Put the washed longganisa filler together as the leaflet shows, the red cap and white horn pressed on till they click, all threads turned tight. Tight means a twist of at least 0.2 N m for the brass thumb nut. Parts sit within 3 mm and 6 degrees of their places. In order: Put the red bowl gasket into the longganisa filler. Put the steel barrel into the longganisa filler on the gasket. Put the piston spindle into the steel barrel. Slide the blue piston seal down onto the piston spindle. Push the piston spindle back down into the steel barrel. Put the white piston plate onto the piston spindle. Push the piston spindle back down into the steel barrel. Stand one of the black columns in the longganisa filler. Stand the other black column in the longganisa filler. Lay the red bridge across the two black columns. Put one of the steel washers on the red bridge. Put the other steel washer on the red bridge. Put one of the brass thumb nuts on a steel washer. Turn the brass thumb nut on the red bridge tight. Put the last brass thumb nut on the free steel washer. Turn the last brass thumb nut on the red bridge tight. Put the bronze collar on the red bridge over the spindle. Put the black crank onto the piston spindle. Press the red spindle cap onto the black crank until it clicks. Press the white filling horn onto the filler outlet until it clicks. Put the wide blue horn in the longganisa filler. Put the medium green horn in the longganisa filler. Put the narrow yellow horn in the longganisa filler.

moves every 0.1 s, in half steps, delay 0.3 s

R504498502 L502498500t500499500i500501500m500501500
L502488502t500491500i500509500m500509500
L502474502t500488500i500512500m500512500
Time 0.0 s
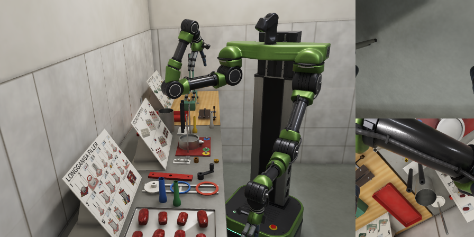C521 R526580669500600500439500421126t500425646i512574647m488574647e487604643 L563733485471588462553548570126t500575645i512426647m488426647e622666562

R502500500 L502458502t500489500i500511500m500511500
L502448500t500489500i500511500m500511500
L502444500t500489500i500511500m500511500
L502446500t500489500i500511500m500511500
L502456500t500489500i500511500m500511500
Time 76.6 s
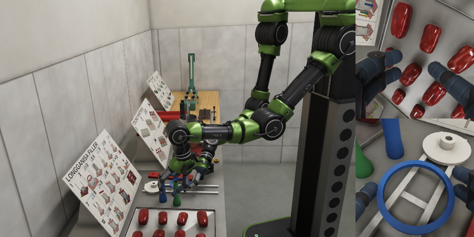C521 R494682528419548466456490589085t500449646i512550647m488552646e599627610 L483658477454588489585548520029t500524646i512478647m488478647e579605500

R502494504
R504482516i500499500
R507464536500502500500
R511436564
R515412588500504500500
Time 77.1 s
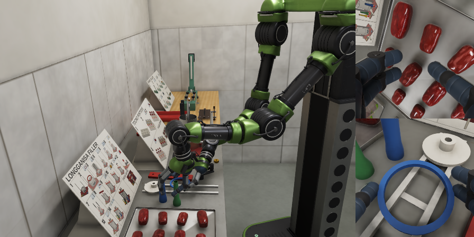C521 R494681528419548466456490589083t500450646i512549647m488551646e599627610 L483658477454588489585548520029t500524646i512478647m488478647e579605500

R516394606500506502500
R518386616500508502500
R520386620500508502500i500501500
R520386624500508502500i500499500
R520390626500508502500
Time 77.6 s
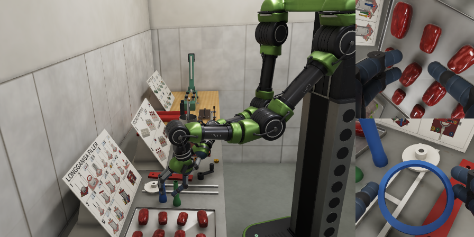C521 R496667542419548467458490590083t500450646i512549647m488551646e608629617 L483658477454588489585548520029t500524646i512478647m488478647e579605500

R520392628500508502500
R520394632500508502500i500501500
R520396634500510502500i500500499
R520400636500510502500i500500499
R520406638500510502500i500499500
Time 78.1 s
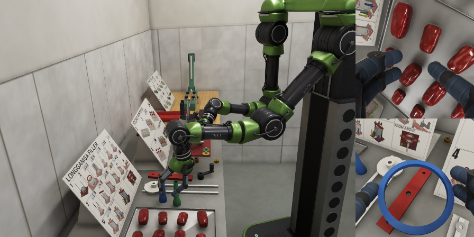C521 R500646566417547471462490592083t500450646i512548647m488551646e620629623 L483658477454588489586548520029t500524646i512478647m488478647e579605499

R520410642502510502500t500499500i500501500
R520414644502510502500t500501500i500500501m500498500
R520420646500510502500
R520424648500510502500
R520434648500510502500
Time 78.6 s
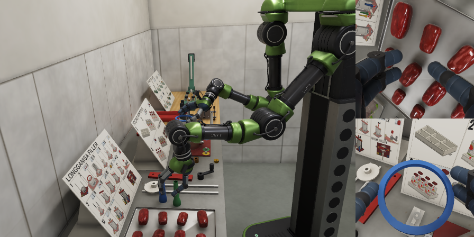C521 R503627594415547476468490594083t500450646i512548646m488551646e626629622 L483658477454588489585548520029t500524646i512478647m488478647e579605499

R520444644502510502500
R518462630
R514480608500508502500
R511508574t500499500i500501500
R505528542500506500500t500501500i500500499
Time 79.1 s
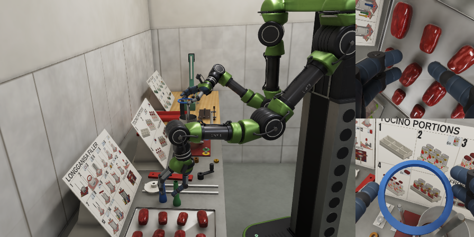C521 R507613622413546481474489596082t500450645i512548647m488550646e620629620 L483658477454588489585548520029t500524646i512478647m488478647e579605499

R504530518
Ri500499500
hold
hold
hold
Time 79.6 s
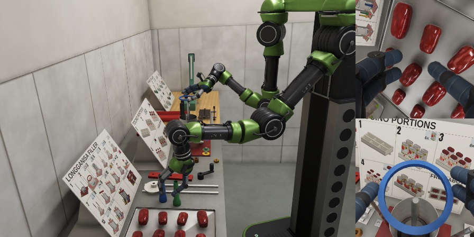C521 R508616634412546484477489597082t500450645i512548646m488550646e617629620 L483658477454588489585548520029t500524646i512478647m488478647e579605500

Rt500499500i500502500
R502500500t500501500i500499500 L500496504
R502508500t500499500i500502500 L494492520
R502520500t500501500i500499500 L483484544
R502538502502500500500 L469476580504500500500
R502552502 L456472611510502500500
R502566502 L452472637518504498500
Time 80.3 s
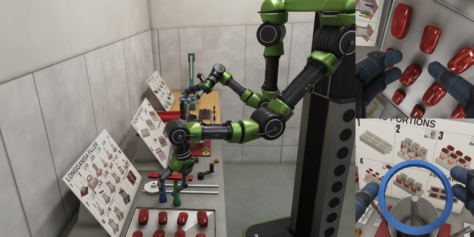C521 R508617634412546485478489597082t500450645i512548647m488550646e618629620 L483658478454588489585548520029t500524646i512478647m488478647e578604500

R504578500 L456474651526506496500
R504584500 L468474658534506497500
R504584498 L480474662542506497500
R504570498 L496474662546508495500
R504554498 L508472660550508495500
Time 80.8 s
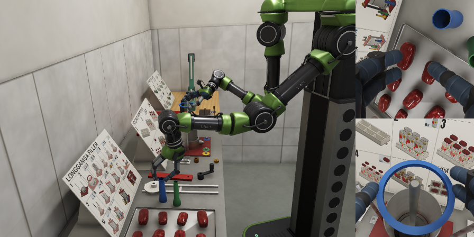C521 R508627635412546485478488597082t500450645i512548647m488550646e622629618 L475654499454589496586546522029t500524646i512478647m488478647e572599506

R504534498 L522470658552510495500
L534466657552510495500
L546464655552510495500
R502500500 L552460651552508495500
L560456647552508495500
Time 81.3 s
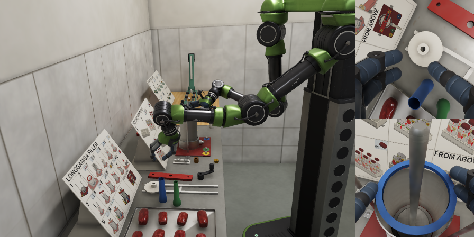C521 R508640635412546485478488597084t500449645i512548647m488552646e625629615 L473649531457587524589535531029t500524646i512478647m488478647e568595513

L566454643550508497500
L572452641550510497500
L576450639548510497500
L580448637548508495500
L584448635546508495500
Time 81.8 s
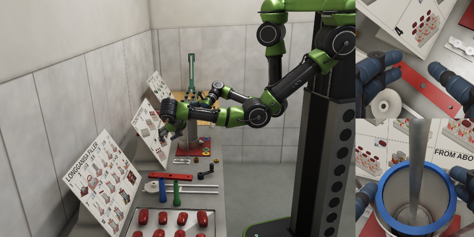C521 R508641635412546485478488597085t500449645i512548647m488553646e625629615 L482641562462575554591521535029t500524646i512478647m488478647e574601519

L584448633544508495500
L584448633540508497500
L582448631534506497500
L578452627526506498500
L564464613
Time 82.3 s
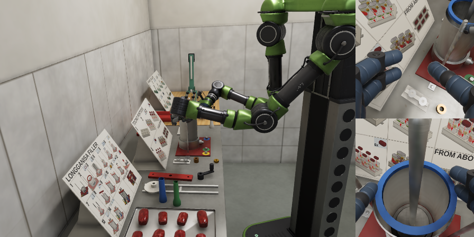C521 R508641635412546485478488597085t500449645i512548647m488553646e625629615 L497631590468556577594507534029t500524646i512478647m488478647e583609525

L549476599510502500500
L527492580
L509504564
L499508542
L498506522500500500500
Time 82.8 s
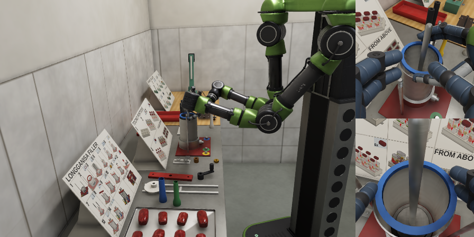C521 R508641635412546485478488597085t500449645i512548647m488553646e625629615 L511622615471543585595500532029t500524646i512478647m488478647e590613532

hold
L502498500
hold
hold
hold
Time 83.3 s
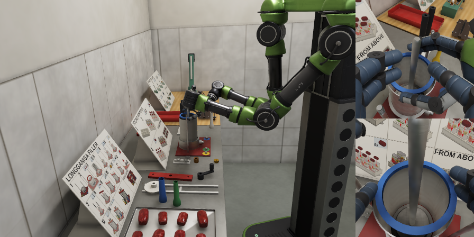C521 R508641635412546485478488597085t500449645i512548647m488553646e625629615 L511623623471542586595500532029t500524646i512478647m488478647e590611536

R502498498
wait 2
L498506512t500499500i500501500m500501500
L494512526
L491518538
R502498498 L491520540
L491518538
L491516534
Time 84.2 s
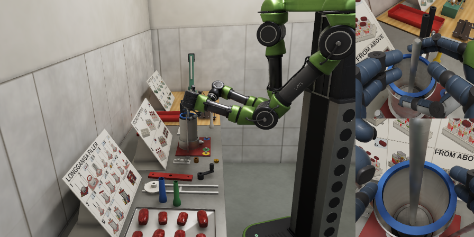C521 R508641635412546485478488597085t500449645i512548647m488553646e625629615 L511625626471542586595500532028t500523645i512478647m488478647e589611537

L494510522
L498504512
hold
Lt500496500i500504500m500504500
Lt500495500i500505500m500505500
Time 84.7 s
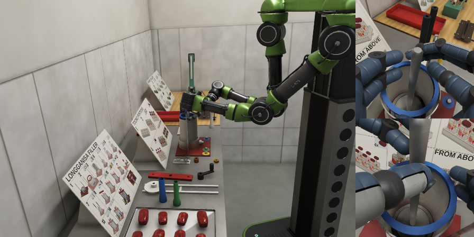C521 R508641635412546485478488597085t500449645i512548647m488553646e625629615 L508628633471542586595500532028t500523645i512478647m488478647e586607541

Lt500495500i500505500m500505500
Lt500495500i500505500m500505500
Lt500495500i500505500m500505500
Lt500495500i500505500m500505500
Lt500495500i500505500m500505500
